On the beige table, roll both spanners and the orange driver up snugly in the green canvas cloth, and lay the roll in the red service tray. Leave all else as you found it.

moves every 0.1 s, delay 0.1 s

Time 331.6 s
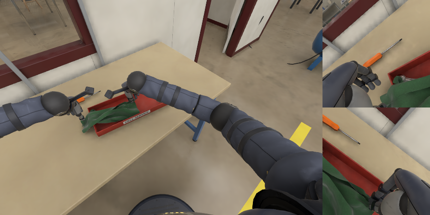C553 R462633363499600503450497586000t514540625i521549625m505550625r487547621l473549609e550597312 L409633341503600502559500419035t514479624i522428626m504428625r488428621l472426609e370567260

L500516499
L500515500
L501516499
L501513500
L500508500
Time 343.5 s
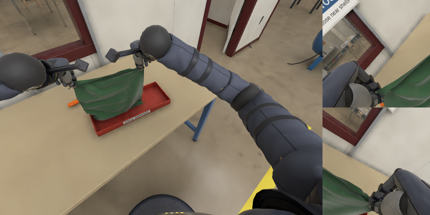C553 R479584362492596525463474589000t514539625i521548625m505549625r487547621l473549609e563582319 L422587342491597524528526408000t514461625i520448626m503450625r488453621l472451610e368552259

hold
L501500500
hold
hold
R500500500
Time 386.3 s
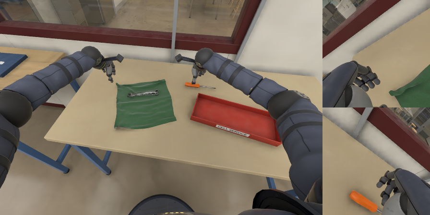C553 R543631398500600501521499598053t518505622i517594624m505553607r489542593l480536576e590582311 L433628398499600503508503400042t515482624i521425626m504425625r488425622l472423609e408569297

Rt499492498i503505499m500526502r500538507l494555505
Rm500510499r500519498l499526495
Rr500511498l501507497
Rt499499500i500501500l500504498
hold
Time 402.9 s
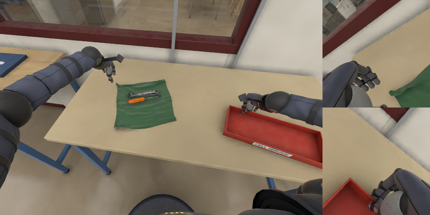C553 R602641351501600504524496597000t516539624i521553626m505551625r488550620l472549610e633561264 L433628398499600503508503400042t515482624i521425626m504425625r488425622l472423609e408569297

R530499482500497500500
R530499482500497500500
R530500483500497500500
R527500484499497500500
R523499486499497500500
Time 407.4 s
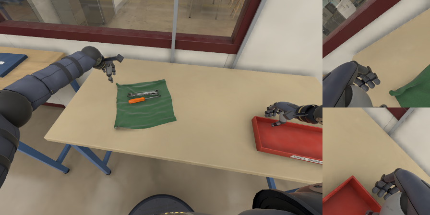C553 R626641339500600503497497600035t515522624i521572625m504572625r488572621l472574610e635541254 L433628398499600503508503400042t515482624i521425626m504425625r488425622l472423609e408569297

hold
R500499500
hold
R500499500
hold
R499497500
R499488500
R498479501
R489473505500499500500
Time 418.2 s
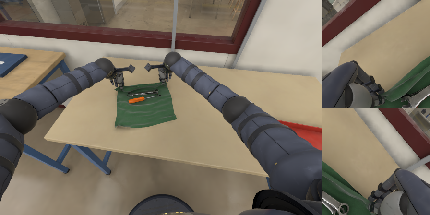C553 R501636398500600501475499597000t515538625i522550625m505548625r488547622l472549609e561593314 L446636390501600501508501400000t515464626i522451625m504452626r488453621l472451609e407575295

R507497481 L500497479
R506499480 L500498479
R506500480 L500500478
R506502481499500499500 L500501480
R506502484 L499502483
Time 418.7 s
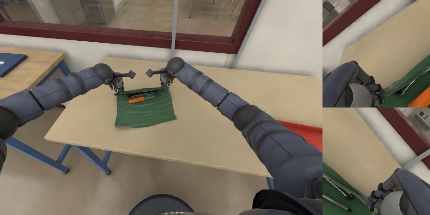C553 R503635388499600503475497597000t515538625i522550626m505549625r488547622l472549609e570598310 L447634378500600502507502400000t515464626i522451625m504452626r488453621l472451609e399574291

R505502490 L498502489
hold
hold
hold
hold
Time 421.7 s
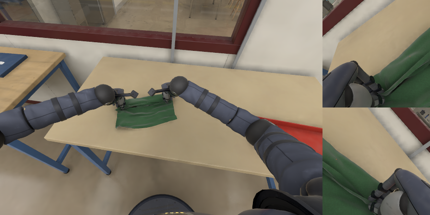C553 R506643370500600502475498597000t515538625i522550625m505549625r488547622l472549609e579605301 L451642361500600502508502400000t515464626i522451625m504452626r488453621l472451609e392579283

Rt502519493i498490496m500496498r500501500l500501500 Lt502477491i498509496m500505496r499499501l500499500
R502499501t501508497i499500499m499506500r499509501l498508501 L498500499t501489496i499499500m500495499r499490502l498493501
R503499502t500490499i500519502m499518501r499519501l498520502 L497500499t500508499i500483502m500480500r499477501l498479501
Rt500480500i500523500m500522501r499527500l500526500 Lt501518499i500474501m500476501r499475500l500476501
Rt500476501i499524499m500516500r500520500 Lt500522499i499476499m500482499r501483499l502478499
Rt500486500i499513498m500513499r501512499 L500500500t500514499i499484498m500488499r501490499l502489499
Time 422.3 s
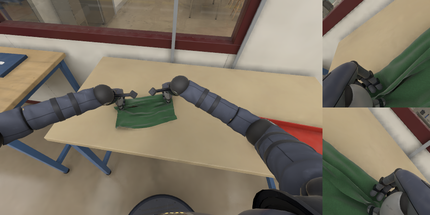C553 R506643371500600502475498597026t515526624i522568626m504567626r486569622l471571611e580605301 L450642360500600502508502400026t515474625i522433627m504432626r486431622l471430611e391579283

Ri499505499r501505499l501505499 Li499495499r501495499l501494499
Rm500505500 Li500499500
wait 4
L501499500
R500499499
R500495499 L500495500
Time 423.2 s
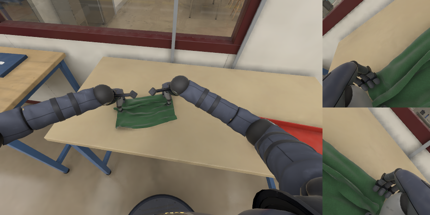C553 R506643371500600502475498597044t515517624i521576625m504576625r487577621l472579609e580605301 L450642360500600502508502400045t515483624i521424626m504424625r488424621l472421609e391579283

R500484500 L500485499
R501476495 L500476494
R503477479501500500500 L503476480501500500500
R506484463502500500500 L506483465502500501500
R508492453503500501500 L507492455502500501500e486499486
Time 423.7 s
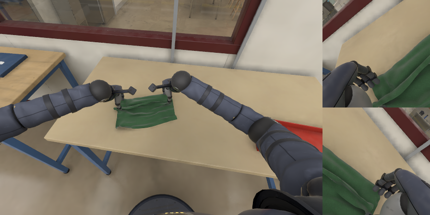C553 R507635367500600502475498597044t515517624i521576625m504576625r487577621l472579609e582603301 L450634357500600502508502400045t515483624i521424626m504424625r488424621l472421609e388576281

R508498453503500501500 L507498454502500500500e487502485
R507502459 L506501461502500500500e490502488
R505502470501500500500 L505501472
R502501485 L503501486500500500500
L501501495
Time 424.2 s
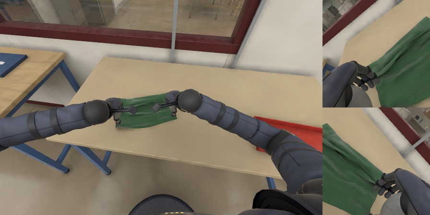C553 R511633346499600507475492597044t515517624i521576625m504576625r487577621l472579609e592607293 L454632337499600507508507401045t515483624i521424626m504424625r488424621l472421609e382576275

hold
hold
R499508500496499499500t500505500i500496500m500495500r500495500l500494500 L500508502497501500500t500495501i500506500m500505500r500505500l500505500
R497516500493499498500 L501516503495501500500
R497521501494499499500t500505500i500496500m500495500 L502521502495501500500t500495500i500506500m500505500l500505500
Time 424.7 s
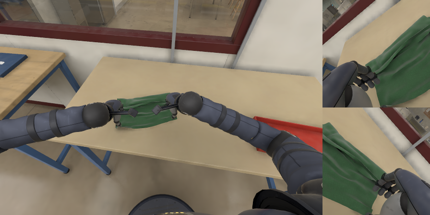C553 R510634345499600505475495597042t515518624i521575625m504575625r487576621l472578609e592607292 L454634335499600505507505400043t515482624i521425626m504425625r488424621l472422609e382577275

R498521501496499499500t500504500i500496500m500497500r500497500l500497500e499502498 L501522501496501500500t500498500i500502500m500501500r500503500l500503500
R500518500i500499500m500499500e501501498 L501519500t500494499i500504499m500502500
R500513500t500501500i500498500m500499500l500499500 L500513500t500498500i500501500
Rt500503500m500498500 L500507500t500495499i500504499r500506500l500506500
R500502500t500510498i500495499m500496499 Lt500501500i500499500r500500501l501500500
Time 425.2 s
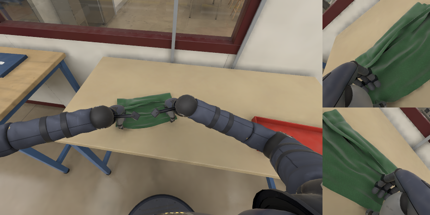C553 R510644345501600499473502596031t515524624i521571625m504570625r487570621l472572609e590608292 L454644336499600499506499400029t515475624i521432625m504430625r488430621l472428609e384581276

Rt500502500i500499500m500499500 Lr500499500
Rt500497500m500501500 Lr500497500
Ri500502501 Ll500499500
hold
R500502499 L500502499
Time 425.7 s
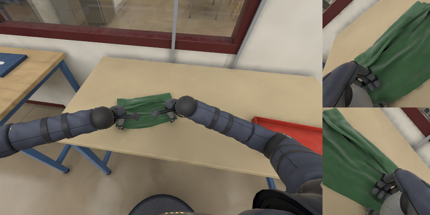C553 R510644345501600499473501596028t515525624i521569625m504569625r487570621l472572609e590609291 L454644336499600499506499400030t515476624i521431625m504430625r488430621l473428609e385581275

R500505499 L500504499
R500506500 L500505500
R500507500 L500506500
hold
Li500499501
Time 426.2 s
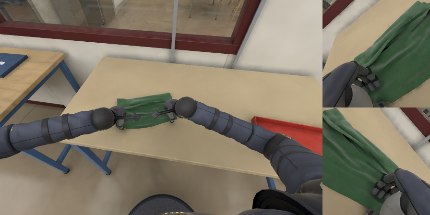C553 R509645345500600500473500596029t515524624i521569625m504569625r487570621l472572609e590609292 L454645336499600500506500400030t515476624i521432625m504431625r488430621l473428609e385582276

R501507499 Li500498501
Rt500504500i500497500m500496500r500496500l500495500 Lt500496501i500503501m500504501r500505500l500505500
Ri500496500 Lt500496500i500504500m500504500
Rm500496500r500496500l500495500 Lt500495500i500505500m500505500r500505500l500505500
Rt500504500i500496500m500496500r500496500l500495500 Lt500493500i500506500m500506500r500505500l500505500
Ri500496500m500496500r500496500l500495500 Li500505500r500505500l500505500
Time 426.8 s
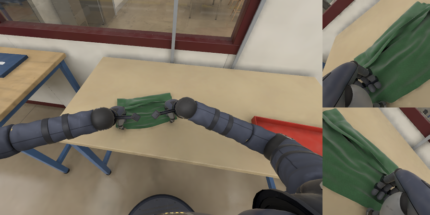C553 R509645345500600500473500596024t515526624i521566625m504565625r487567621l472567609e590609291 L455645336500600500506500400025t514475625i521435625m504435625r488435621l473433609e385582276

Rt500504500m500496500r500496500l500495500 Lt501493500i500505500m500505500r500505500l500505500
Rt500504500i500496500m500496500r500496500l500495500 L499506501t501491499i500506500m500506500r500505500l500506500
R500507501t500505500i500496500m500496500r500496500l500495500 Lt501491499i500505500r500505500l500506500
Rt500505500m500496500r500496500l500495500 L498505502t501490499i500506500m500505500r500505500l500506500
Rt500506500i500496500m500496500r500496500l500495500 Lt500492499i500506500m500506500r500505500l500506500
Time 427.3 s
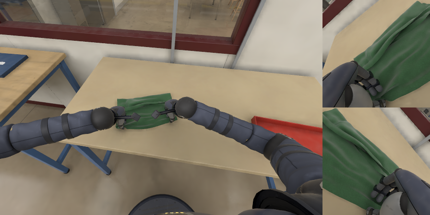C553 R509645345500600499473501596017t515528625i521561625m504559625r487560621l472559609e590609292 L455645336500600499506499400011t515469625i521444626m504443626r488442622l472441609e385582276

R501506501t500507499i500496500m500495500r500496500l500495500 L499506501t500493500i500506500r500505500l500506500
Rt500508499i500496500m500495500r500496500l501495500 Lt500494500i500506499m500506500r500505500l500506500
Rt500509499i500496500m500495500r500496500l501495500 Lt500494500m500506500r500505500
R501506502500500500500i500496500m500495500r500495500l500496500 Lt500494499i500503499m500501499r500505500
Rt500507499i500496500m500495500r500495500l500497500 Lt501488496i500507497m500503498
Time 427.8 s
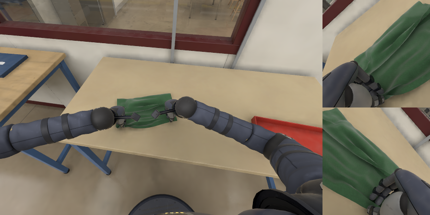C553 R509645345501600499473501596006t515532625i521555625m504552625r487554621l473552609e590609292 L455645336500600500506500400000t515463626i521449626m504450626r487450622l472450610e385582276

Rt500508499i500495500m500496500r500495500 L499507500t502482493i499511495m501504497
Ri500495500m500497500r500496500 Lt502478492i498513495m501506497
Rt500507500i500495499r500497500
R500507501t500508500
Rt500509499
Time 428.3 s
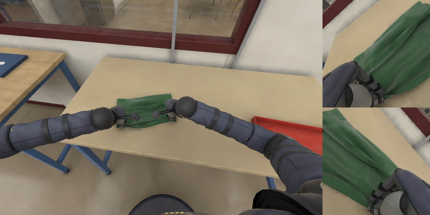C553 R509645345500600499473501596000t515536625i521550626m504547626r487548622l473549609e590609292 L455645336500600499506499400000t514461625i520450626m504450626r487453622l472451610e385582276

Rt500510499
R501507501t501513496i499494498m500497498
Rt502519493i499491496m501495497
Rt502526491i498487495m501494497
hold
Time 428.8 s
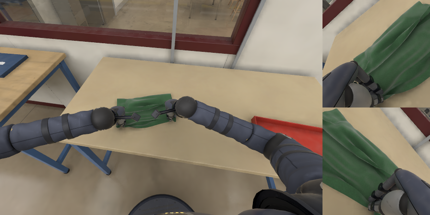C553 R509645345500600499473501596000t514538626i521550626m504547626r487547621l473549609e590609292 L455645336500600500506500400000t514461625i519449626m504450626r487453622l472451610e385582276

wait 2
Rt503524491
L498507501
R501503502 L498503502
R501496504 L497496503
R500488507 L497488506
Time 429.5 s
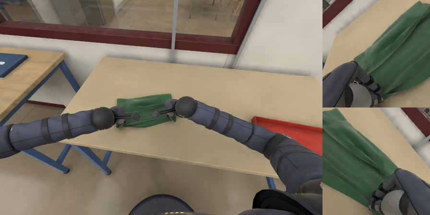C553 R510645345500600499473501596000t514539626i519550626m504548626r487547621l473549609e590609292 L455645336499600499506499400000t513461625i519449626m504450626r487453622l472451610e385582276

R500481508502501500500 L498482507502499500500
R499480509503501500500 L498480508503499500500
R499482510503501500500 L498481510503499500500
R498487509503501501500 L498487509502499500500
R499494504
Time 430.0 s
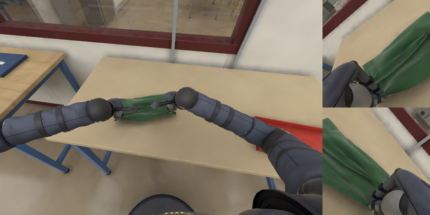C553 R509636350500600502475498597000t514539626i519550626m504548626r487547621l473549609e589607295 L454635340500600503507503400000t513461625i519449626m504450626r487453622l472451610e384579276

L500499501
hold
hold
hold
hold
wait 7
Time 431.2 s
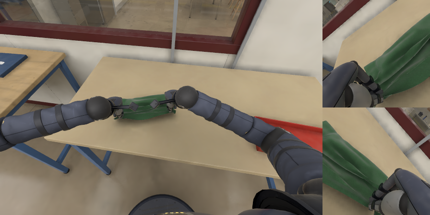C553 R509635350500600503475497597000t514539626i519550626m504548626r487547621l473549609e589606295 L453635341500600503508503400000t513461625i519449626m504449626r487453622l472451610e384578276

R499494508 L498494507501500501500
R498489517501500500500 L497488516502500501500
R496486523 L496485523e503489508
R496488526501500500500 L496487526e505489510
R495490529 L495490529e506491510
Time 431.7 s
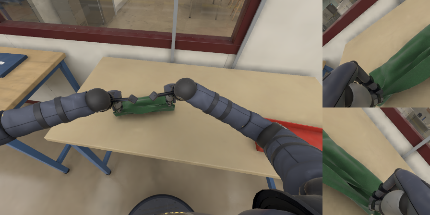C553 R508630357500600504475496597000t514539626i519550626m504548626r487547621l473549609e586605298 L452630348499600505508505400000t513461625i519449626m504449626r487453622l472451610e385576278

R495494530500500500500 L495493530
R495497531499500500500 L495497531499500500500
R495501530499500500500 L494501530
R495505530499500500500 L495505530499500499500
R496508529 L495508529
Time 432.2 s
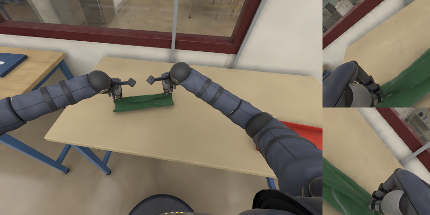C553 R505629373500600503475497597000t514539626i519550626m504548626r487547621l473549609e578601305 L449628364499600503508503400000t513461625i519449626m504449626r487453622l472451610e390573284

R496512528 L495512528500500500500
R496514526500500500500e485494508 L495514526e515502511
R497515522 L496514522
R498512517 L497511516
R499508508 L498507508
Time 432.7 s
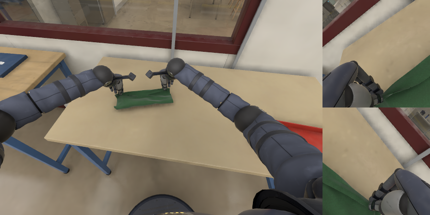C553 R503635387500600501475499597000t514539626i519550626m504548626r487547621l473549609e570598309 L447635378500600502508502400000t513460625i519449626m504449626r487453622l472451610e398575290

hold
hold
hold
hold
hold
R499503504 L499503504
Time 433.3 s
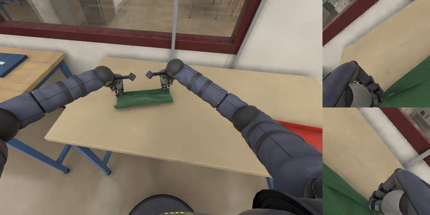C553 R503637388500600502475498597000t514539626i519550626m504548626r487547621l473549609e569598310 L447636379499600503508503400000t513460625i519450626m504449626r487453622l472451610e399576291

R499505507 L499505508
R499507509 L499507509
R498507510 L499508509
R498508509 L498509509
R499509507 L498509508
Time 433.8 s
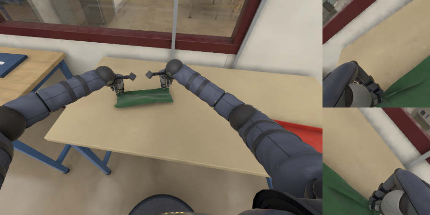C553 R502639392500600501475499597000t514539626i519550626m504548626r487547621l473549609e566598311 L447639382499600502508502400000t513461625i519449626m504449626r487453622l472451610e402577292

R499509506 L499508506500500500500
R499508505 L499508505
R500505503 L499505503
hold
hold
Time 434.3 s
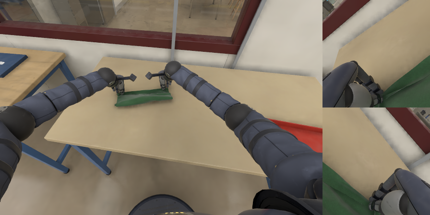C553 R501644395500600502475498597000t514539626i519551626m504548626r487547621l473549609e563598311 L446643386500600502508502400000t513460625i519449626m504449626r487453622l472451610e406579293

hold
hold
hold
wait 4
Rt503521493i501490496m500497498r500502500l499502500 Lt504483493i501510496m500504497r500498500l500498500
R500499500t502507497i502503500m500507499r499511501l499507501 Lt503496497i502498500m500495499r499489501l499493500
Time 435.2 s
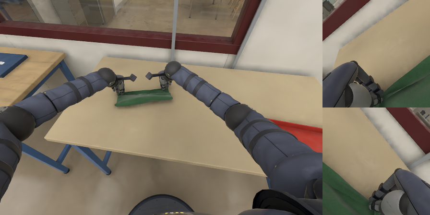C553 R502644395500600502475498597000t514539626i519551626m504548626r487547621l473549609e563598311 L446643386499600502508502400000t513460625i519450626m504449626r487453622l472451610e405579293

Rt501491499i501514501m500516500r500516501l499519501 Lt502510499i501485500m500488500r499480500l499482501
Rt500483499i499517500m500519500r500517500l500521500 Lt502515499i500480500m500484500r499479500l500480500
Rt500481499i499518500m500516500r501510499l501512499 Lt501517500i500480499m500487500r501486500l501487500
Rt500489499i500509499r500509499l501506499 Lt500509500i500489499m500491500r501493500l501493499
Rt500497499i500503499l501503499 Li500497500l501497499
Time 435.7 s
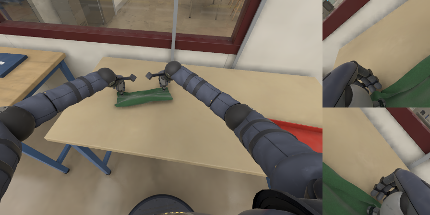C553 R502643395500600502475498597029t515525624i521570626m504568625r487566621l472569610e563598311 L446643386499600502508502400029t515476624i521431625m504433625r487431622l472430610e405579293

Rr500504500l500503500
hold
Ll500499500
hold
L500499500
R500499500
hold
R500493500t500494500i500506500m500506500r500506500l500506500 L500493500t500506500i500494500m500494500r500494500l500494500
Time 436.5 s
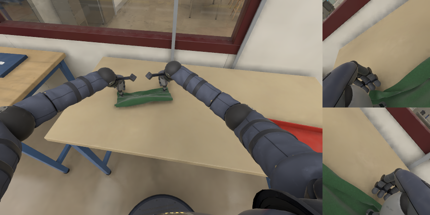C553 R502643395500600502475498597031t515524624i521570625m504570625r487570621l472572609e563598311 L446643386499600502508502400032t515477624i521430625m504430625r487429622l472428609e405579293

R500482500 L500482499
R504474492500502500500t500492500i500508500m500508500r500508500l500508500 L499475491500499500500t500508500i500492500m500492500r500492500l500493500
R510474479500504500500t500487500i500512500m500512500r500512500l501510500 L498474477500496500500t500513500i500488500m500488500r500488500l501490500e478487491
R515480471500506500500t500493500i500507500m500507500r500507500l500507500 L497479468500494500500t500507500i500494500m500493500r500494500l501496500
R515488470500506500500t500488500i500512500m500512500r500512500l500510498 L498487467500494500500t500512500i500489500m500488500r500489499l501491500
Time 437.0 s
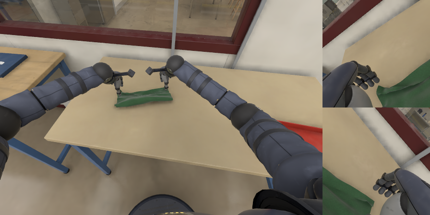C553 R504633390500600502479498598055t515512624i521582625m504582625r487582621l473584610e567597311 L445633379499600503512503401055t515488624i521418626m504418625r487417622l473416609e400575291

R511495478499504500500t500491500l500507498 L499495476499496500500t500508500i500492500r500492499l500493499
R505499490r500507500 L499500489499498500500t500507500
R501501498 Li500497500r500497500l499496499
Rl500501500
hold
